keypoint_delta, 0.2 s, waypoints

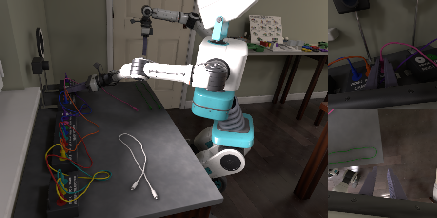R -87 448 1585, 0 100 1, -5 -1 100, 30. L -461 575 1185, -93 33 -14, -15 0 99, 10. Base. Camera 1370, 4 47 88, 100 -9 0

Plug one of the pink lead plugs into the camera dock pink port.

R499500500501501500501501500 L501509500502504491499504511 B500500500
